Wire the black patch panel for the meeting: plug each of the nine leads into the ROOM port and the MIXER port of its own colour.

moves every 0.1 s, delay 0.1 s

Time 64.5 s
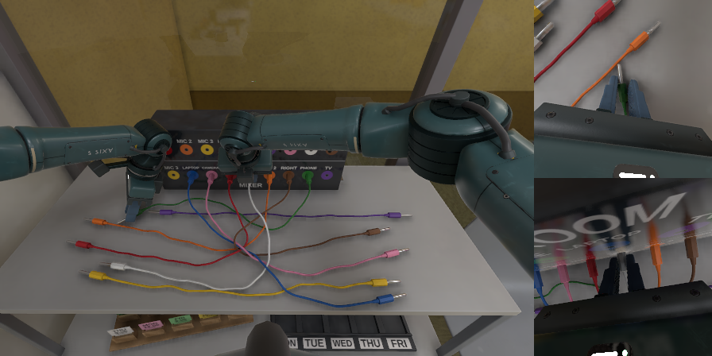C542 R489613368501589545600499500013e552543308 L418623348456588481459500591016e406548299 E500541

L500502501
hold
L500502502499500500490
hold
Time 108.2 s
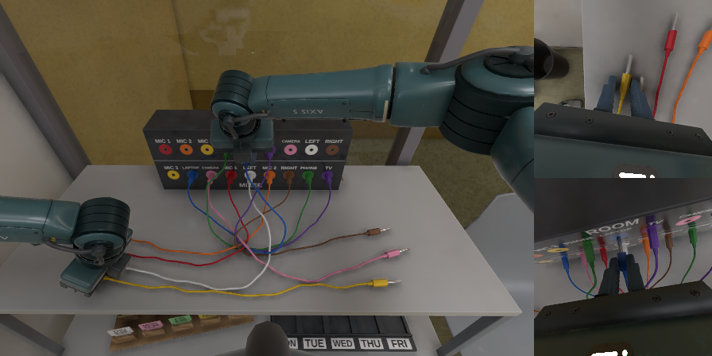C542 R489593362500588548600500500012e558533307 L418624309453588510520500598022e382541278 E500541

R500500511499500500500 L500500500
R499500514
R499500517
R500500518
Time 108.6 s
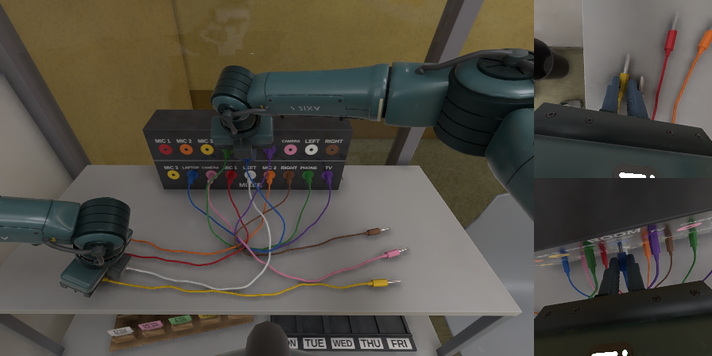C542 R489593365500589546600500499012e556534307 L418624309453587510521500598012e382541278 E500541

R500500520
R500500521
R500500514 L500500501
R500500505 L500494501
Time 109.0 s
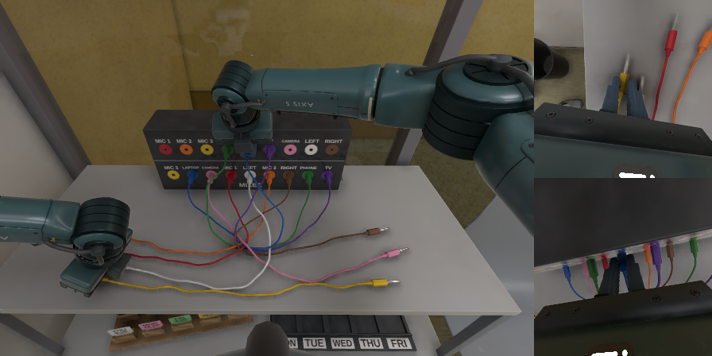C542 R489593368501589545600499500012e554535308 L418624309453588510520500598012e382541278 E500541

R499500499 L499489502
R499500498 L499491501
R499499498
hold
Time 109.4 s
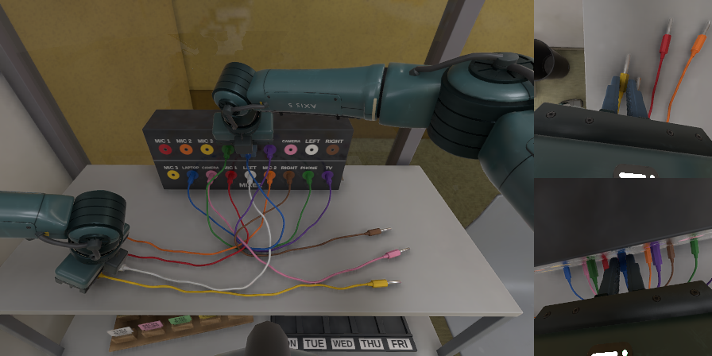C542 R489593368500588547600500500012e555534307 L417620309453588510520500598012e381540276 E500541

hold
hold
hold
L500500499
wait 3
R500500500
hold
hold
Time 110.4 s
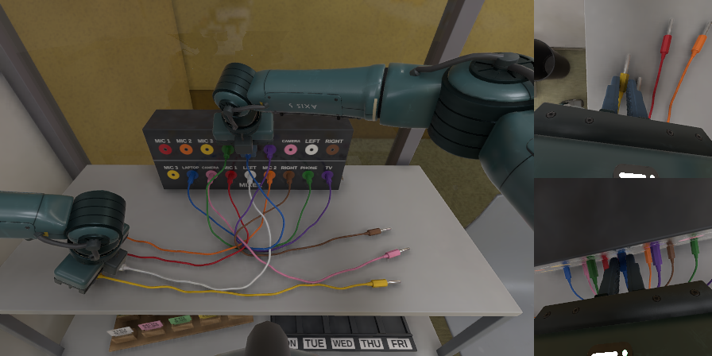C542 R489593368500588547600500500012e556534307 L418620308453588510521500598012e381540276 E500541

hold
R500500499500500500510
hold
hold
hold
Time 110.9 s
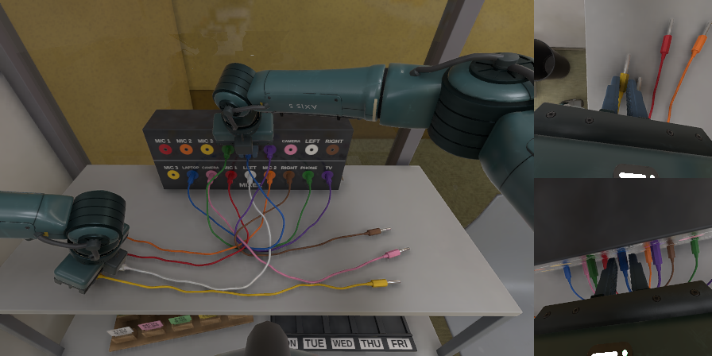C542 R489593368500588547600500500022e556534307 L418620309453588510520500598012e381540276 E500541

R500497499 L501498501500501500500
R500493496 L502494504500504500500
R502487490500501500500 L504488508500508500500
R509482483500505500500 L506481514500513500500
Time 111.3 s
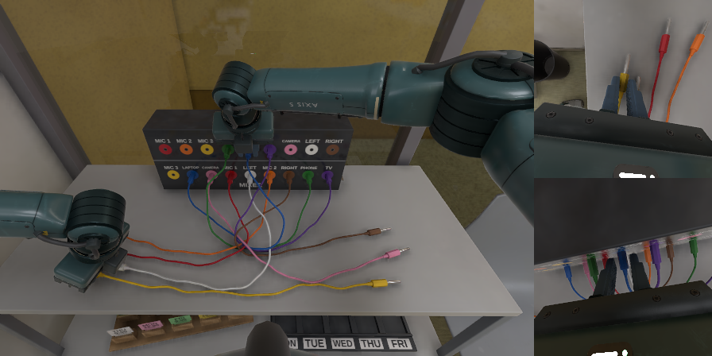C542 R489592367500588547600500500022e556533307 L418619309453588511523500597012e381539276 E500541

R519480477501509500500 L509477519500517500500
R529484472500514500500 L512479524500519500500
R538490471500518500500 L514483527500519500500
R544499473500519500500 L514486530500519500500
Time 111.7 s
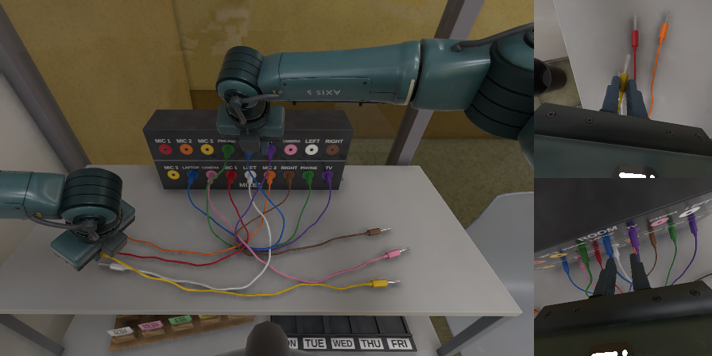C542 R499584356507588547599500484022e567525305 L422610318458588523548500588012e382535277 E500541

R548507475500519500500 L515488531500519500500
R548514477499520500500 L516489531500519500500
R546520478499520499500 L516489531500519500500e509491508
R545525478499520499500 L516489531500519500500
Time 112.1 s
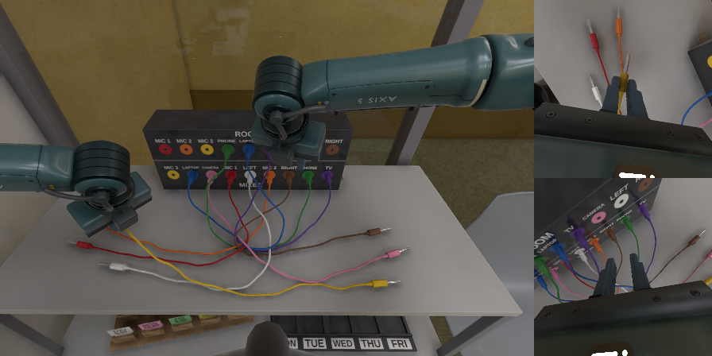C542 R516586347518588544592501461022e577525303 L428605330464588532568500574012e385533280 E500541

R545525478500519500500 L516492530500519500500
R544525479500519500500 L515499527500519499500
R544525478500519500500 L514506525501519499500
R542525478500519500500 L512512523501518500500
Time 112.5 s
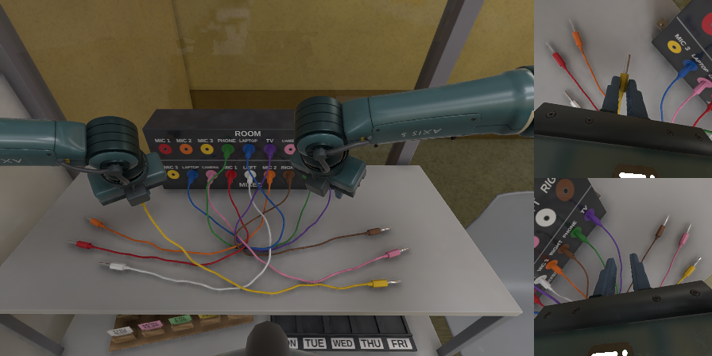C542 R535596338531588537577500436022e589529300 L434602343475588540586500552012e388530283 E500541

R542525478500519500500 L510514521500518500500
R541526479500519500500 L508514518500519500500
R537526481500519500500e519511489 L505512516500519500500
R532527483500519500500 L503511515500519500500
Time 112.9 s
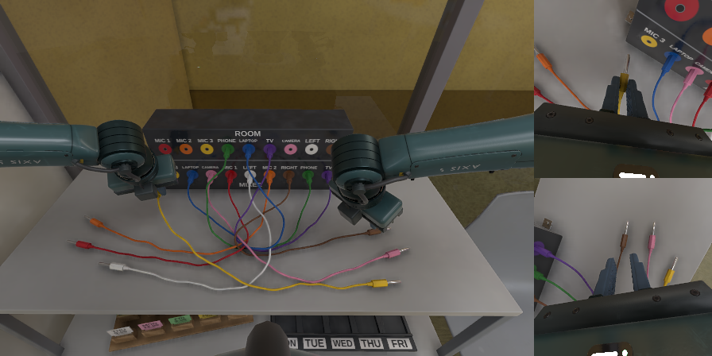C542 R555609327540588526553500415022e603536293 L439608353489588547597500523012e389534285 E500541

R525525486500517500500 L502509513500517499500
R518519490499512500500 L501507509500512499500
R511512494499508500500 L501503506501508500500
hold
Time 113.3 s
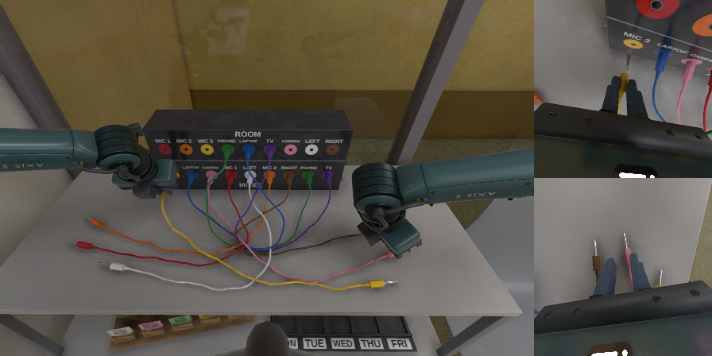C542 R565618322545588516533500406022e606541291 L440612358499588548600500502012e389536285 E500541

L500500500
R500500500
hold
R500501500 L500500501
R500503500500499500500 L500500503499500500500
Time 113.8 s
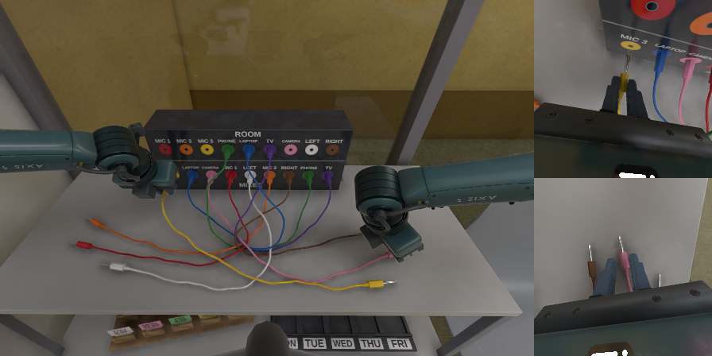C542 R566619322545588515532500405022e606541291 L440612358500588548600500500012e389536285 E500541

R501505500 L500500504
R501506500500499499500 L500500505
R501506500 L500500505
R500505500500499500500 L500500504
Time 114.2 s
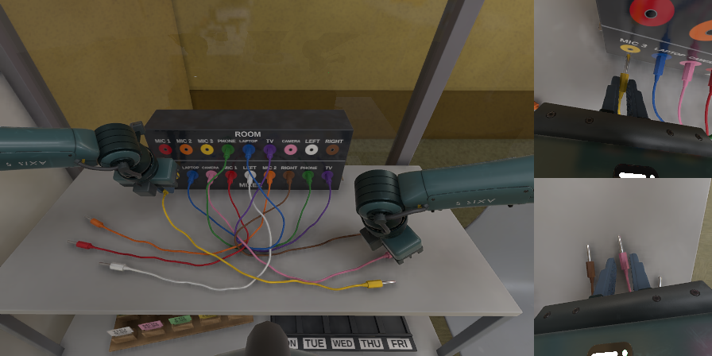C542 R566621322546588515533500405022e606542291 L440612359500588548600500500012e389536285 E500541

R500505501 L500500504
R500506500 L500500504
R500506500 L500500504
R500506500 L500501504
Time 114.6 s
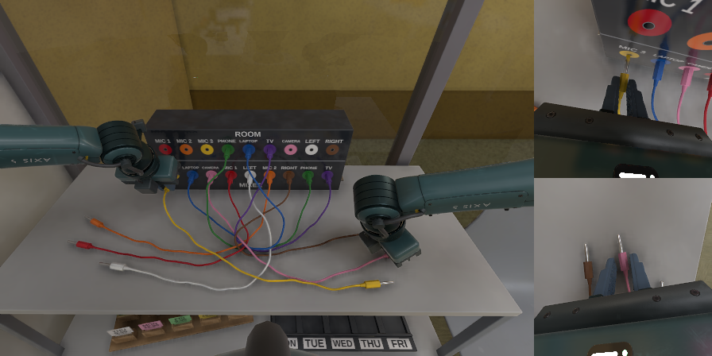C542 R566624322546588516533500406022e606543292 L440612361500588548600500500012e390536286 E500541

R500505500 L500501504
R500503500
L500501501
R500503500500500500500
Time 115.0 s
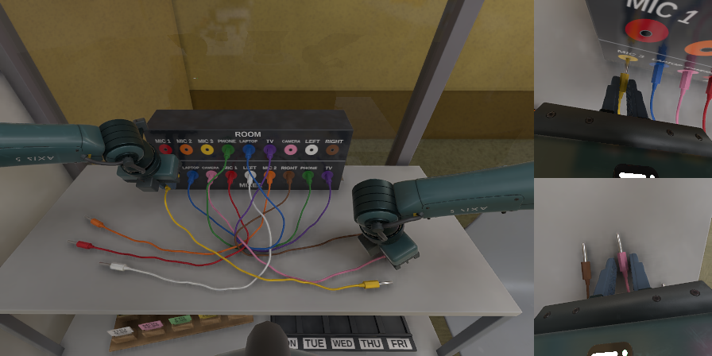C542 R566625322546587516533500406022e606544292 L440612363500588548600500500012e391536287 E500541

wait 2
R500502500500500501478 L500501506
R500501500 L500501511e506498505
L500500514e508499507
R499500502500500500500 L500500517e508500507
